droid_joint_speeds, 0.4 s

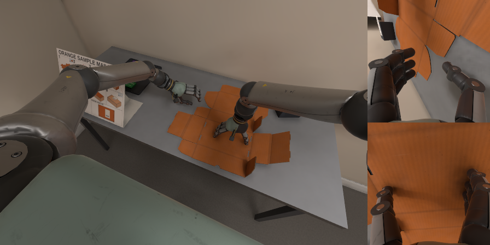R joints 90 1 -126 68 -55 13 70, 573 -20 17, 0 1 -100, -2 100 1, 126, tips 0 -77 144, 23 74 146, 0 74 147, -23 74 147. L joints 68 43 -92 58 -32 37 45, 687 223 67, 28 -74 -61, -20 57 -79, 50, tips 0 35 145, 23 -33 147, 0 -33 147, -23 -33 147. Torso joints 756. Base. Head 24 54. Camera 118 32 692, 53 24 -81, 41 -91 0

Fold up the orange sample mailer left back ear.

[0.00, 0.00, 0.00, 0.00, 0.00, 0.00, 0.00, 0.06, 0.000, 0.006, 0.002, 0.000, 0.000, 0.000, 0.000, -0.002, -0.001, 0.000, -0.003, 0.000, 0.00, -0.02, 0.00, -0.03, 0.00, 0.01, 0.00, 0.61, 0.000, 0.000, 0.000, 0.000, 0.000, 0.000, 0.000, 0.000, 0.000, 0.000, 0.000, 0.000, 0.000, 0.000, 0.000, 0.000, 0.00, 0.00]
